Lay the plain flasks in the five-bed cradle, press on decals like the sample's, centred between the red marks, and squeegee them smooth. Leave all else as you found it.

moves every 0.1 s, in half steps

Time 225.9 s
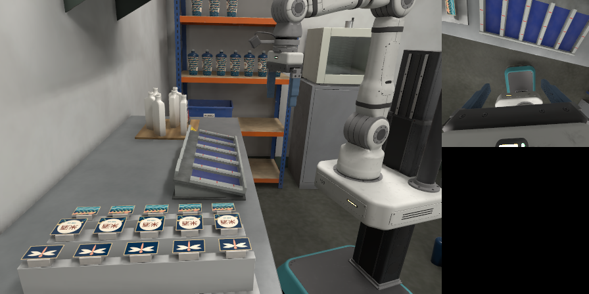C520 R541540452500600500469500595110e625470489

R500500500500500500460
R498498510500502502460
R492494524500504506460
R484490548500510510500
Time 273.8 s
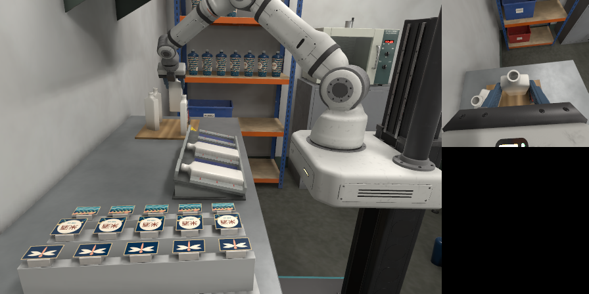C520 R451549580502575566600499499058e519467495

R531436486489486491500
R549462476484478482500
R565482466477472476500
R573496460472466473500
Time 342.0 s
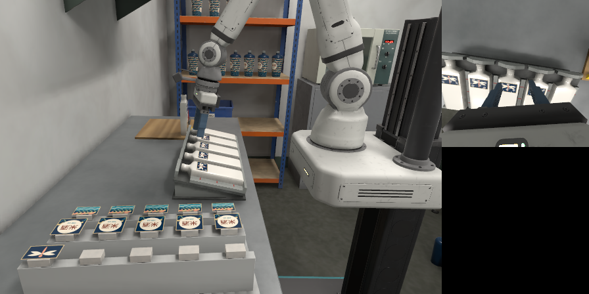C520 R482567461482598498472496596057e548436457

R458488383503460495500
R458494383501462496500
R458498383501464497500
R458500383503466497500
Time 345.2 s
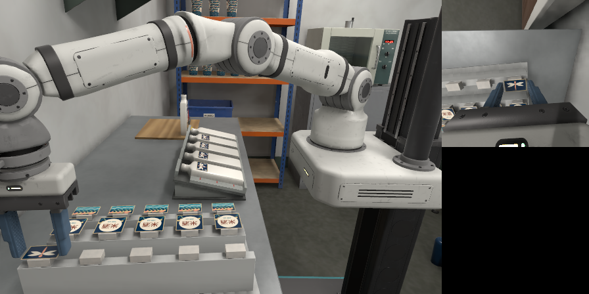C520 R435573336500600500400500491052e508503392

R500508500500500500494
R500504500
hold
R500502500
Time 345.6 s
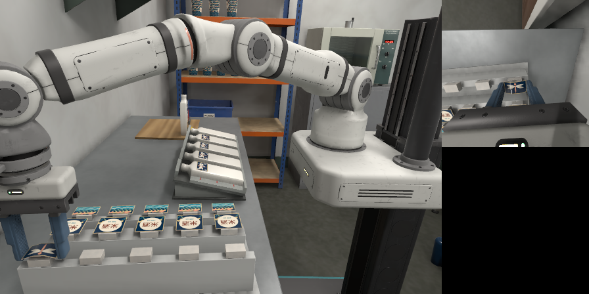C520 R435573336500600500400500491046e508504392

hold
hold
R500498500
R500496500
hold
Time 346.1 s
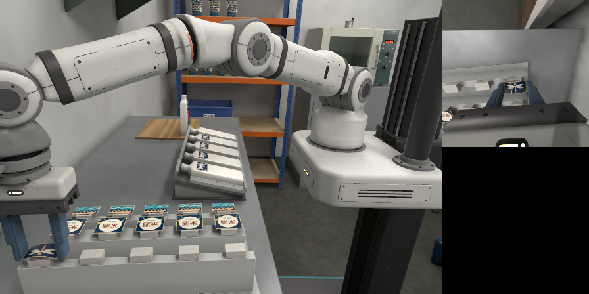C520 R435574336500600500400500491046e508504392

hold
hold
R501490502
R502480506498502501500
R507468523499508503500
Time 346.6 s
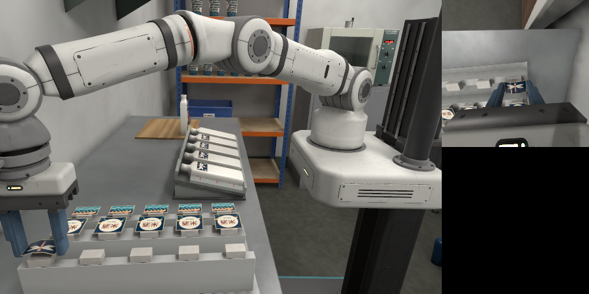C520 R435572337500600500400500491046e509501392

R514460544499518503500
R523458570497528503500
R529462591497534503500
R534468607497538503500
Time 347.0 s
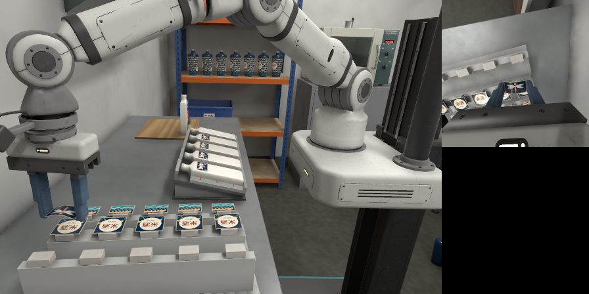C520 R439564351497600498401497510046e514478402

R538478612496538501500
R539488614496534501500
R537494614499530503500
R537496614499528503500
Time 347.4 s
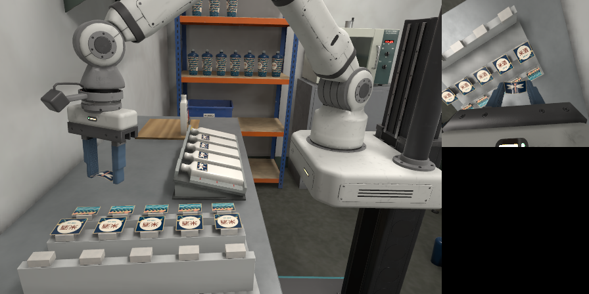C520 R448560375494600496407496536046e523459416

R537498614498528501500
R537500616498528501500
R537500616499528503500
R537498614499528503500
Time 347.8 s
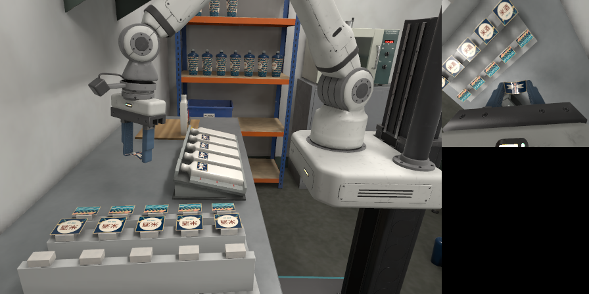C520 R456560400491599495416495555046e530448429

R537498614499528503500
R537500614499528503500
R537500614498528501500
R537498614496528501500
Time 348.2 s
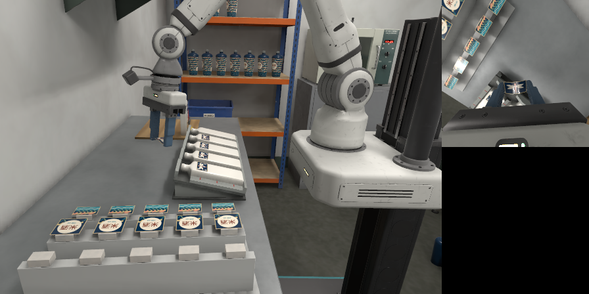C520 R464560424488599495430495571046e538441441

R537498616497528503500
R537498616499528503500
R537498614499528503500
R535500615499528503500
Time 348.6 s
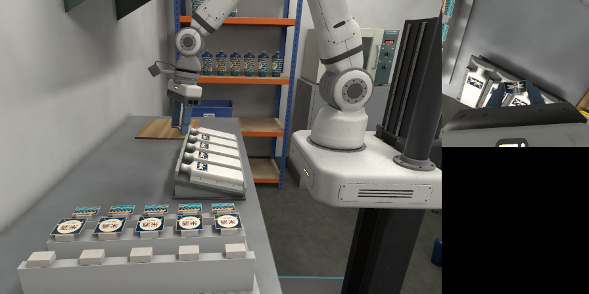C520 R472560449485599495446496584046e546437451

R535500615499530503500
R535506615498530501500
R534514611498530501500
R532526605499532503500
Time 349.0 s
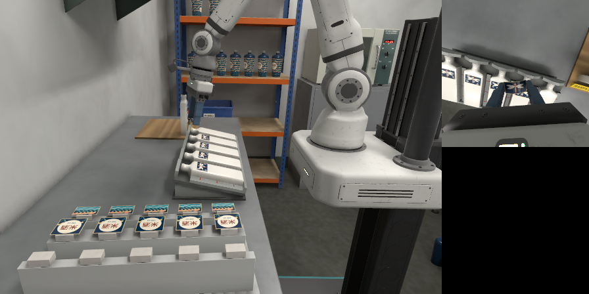C520 R479561471483598496464497593046e550435460

R533536601499534503500
R530540593497534503500
R526542586497532503500
R519534565499524503500
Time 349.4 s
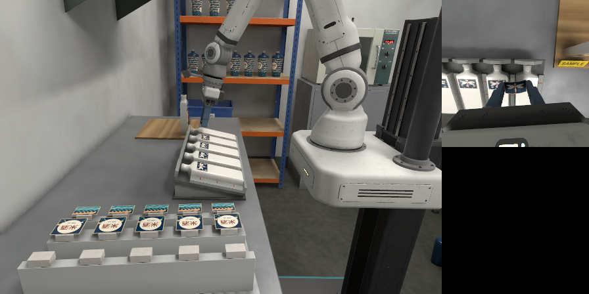C520 R487570494480598499491500600046e547438470

R512522542500516500500
R506508519
R502502506
hold
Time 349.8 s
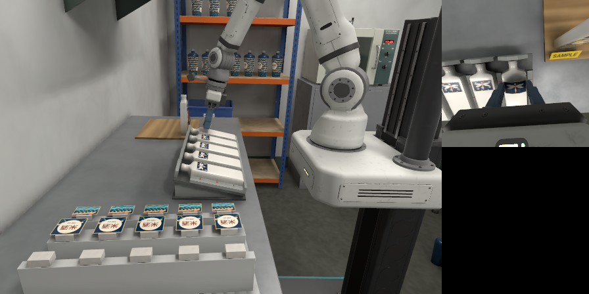C520 R489573499479598500498500600046e546439473

R500500500500502500500
R500500500
hold
hold
R499504498500498500500
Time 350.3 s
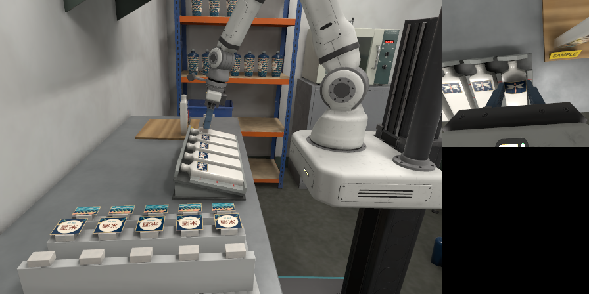C520 R489573499479598500499500600046e546439473

R499510498
R497514499
R497516499
R497512499
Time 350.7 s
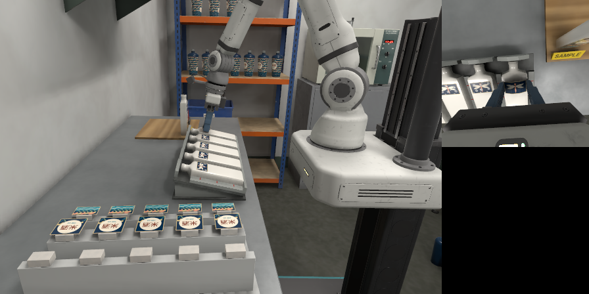C520 R488575499479598500498500600046e544440474

R497508499501500502511
hold
hold
hold
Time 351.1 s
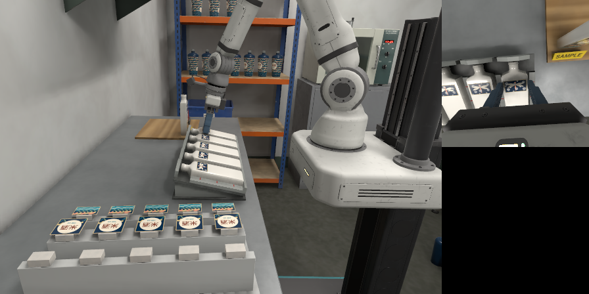C520 R488576499479598500498500600057e543441474

hold
hold
R502490499
R505480496500498500500
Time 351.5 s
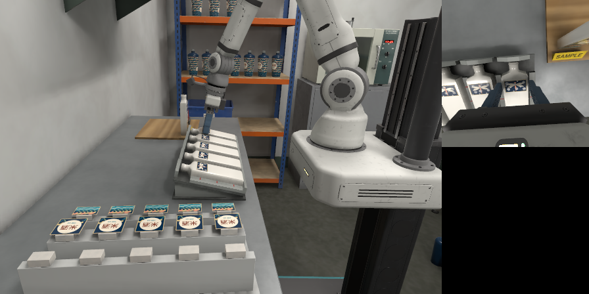C520 R488576499479598500498500600057e544441474

R508468480499492498500
R510458459501486497500
R510452432503476497500
R511450410503468497500
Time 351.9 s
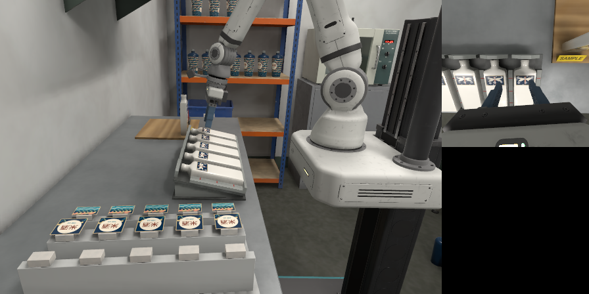C520 R490567490480598499488498599057e551436467

R512448400503464497500
R512450395503464497500
R512450393503462497500
R512450393503462495500
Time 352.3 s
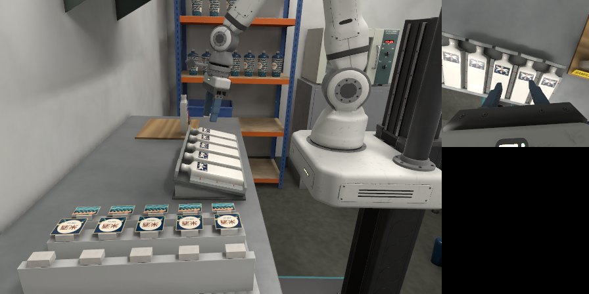C520 R492557468483598497461496592057e563431456

R510450394503462495500
R509450392503462495500
R511452391501462497500
R511452391501462497500
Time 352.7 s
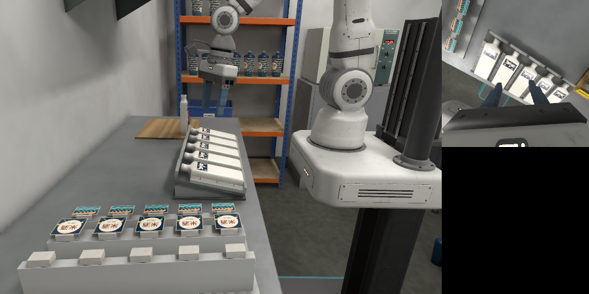C520 R494546445487599496437495578057e574429451

R512460393503460495500
R511470391503460495500
R511480389503462495500
R511486389503462495500
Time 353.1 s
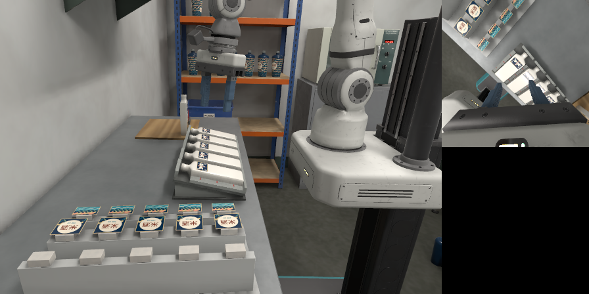C520 R497539423491600496418495557057e575429448

R511490391503460495500
R511494391501460496500
R511494389501462496500
R512494389503462495500
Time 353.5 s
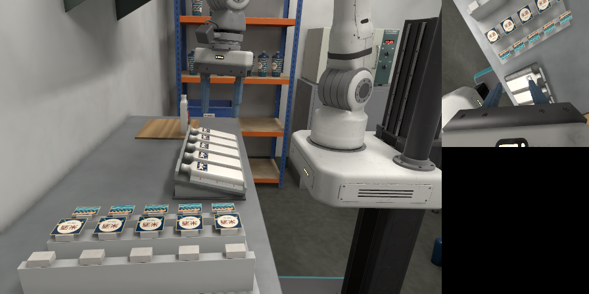C520 R499537400495600497405496531057e569430442

R511494389503460495500
R511494391503460495500
R511494398501464497500
R510494406501468497500
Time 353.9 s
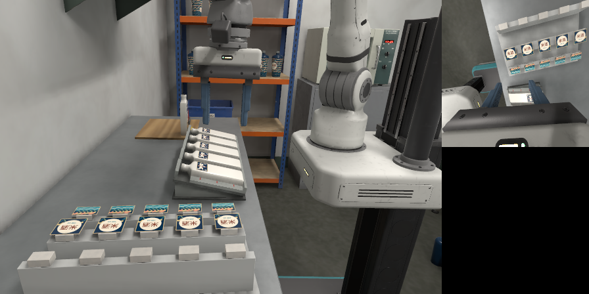C520 R501535377498600499400498503057e563433432

R506496429501476497500
R504498455501484497500
R503498478499492498500
hold
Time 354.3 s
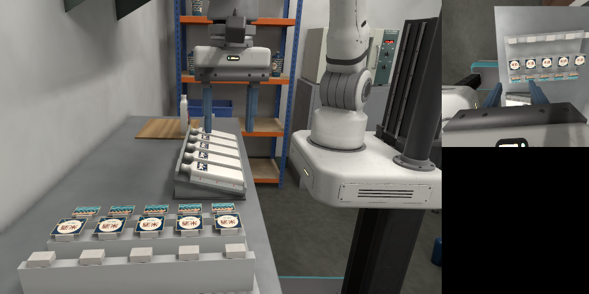C520 R502535366500600500401500489057e560436425

R500500500
hold
hold
R500506500e500506500
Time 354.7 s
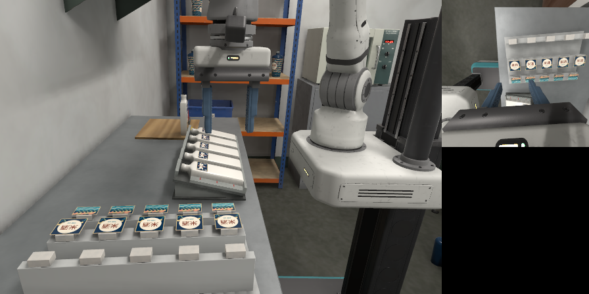C520 R502535366500600500401500489057e560436425

R500518500e500520500
R500532500e500534500
R500544500e500542500
R500552500e497544497
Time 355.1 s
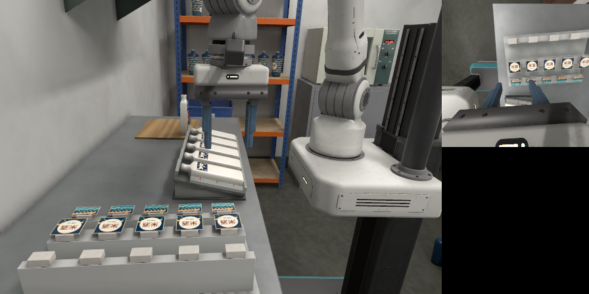C520 R502543366500600500401500489057e560442425

R500550500e497542497
R500544500e499540498
R501538502e501540502
R500536500e503540501
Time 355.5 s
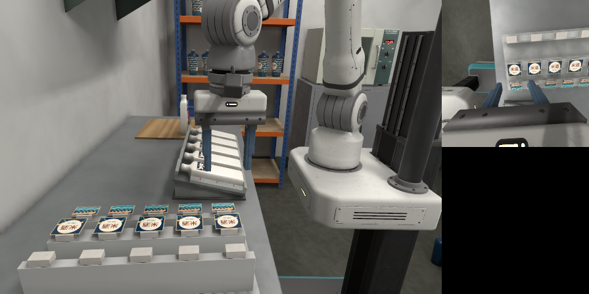C520 R502553366500600500401500489057e559451425

R500538500e501540502
R500540500e500540500
R500540500e500540500
R500538500e500540500
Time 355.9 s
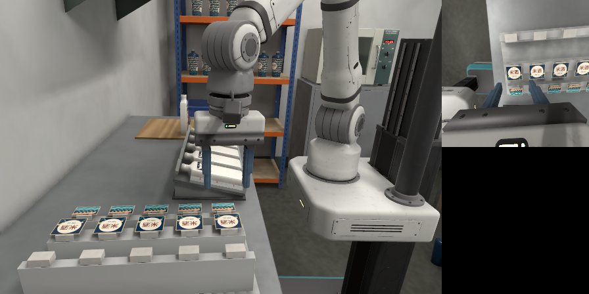C520 R502561366500600500401500489057e559460425

R500538500e500540500
R500540500e500540500
R500538500e501540502
R500530500e503540503
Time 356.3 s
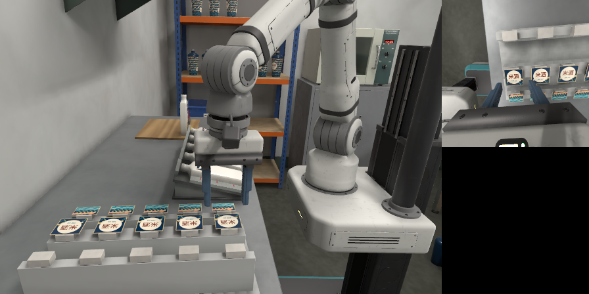C520 R502570366500600500401500489057e559468425

R500516500e504528505
hold
hold
hold
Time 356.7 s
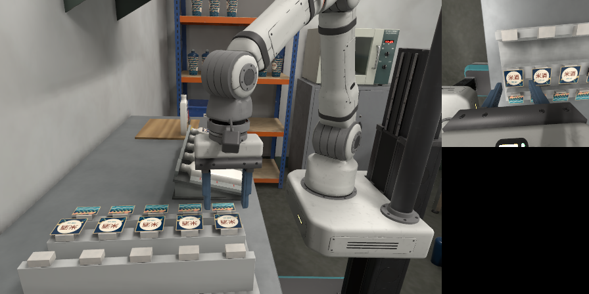C520 R502571366500600500401500489057e560472425

hold
hold
R504508499500500500495
R505516496
R505524496
